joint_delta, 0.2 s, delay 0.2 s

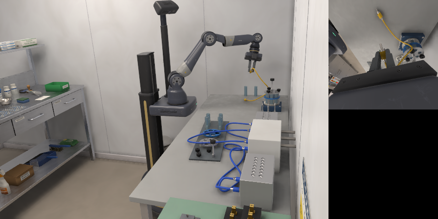R joints -24 47 43 -15 104 97, 567 167 240, -12 -33 -94, 95 23 -20, 16. Torso joints 509. Base. Camera 778 -1991 692, -37 88 -31, 93 36 -9

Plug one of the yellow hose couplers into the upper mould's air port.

R518426507480506619484 B500500500
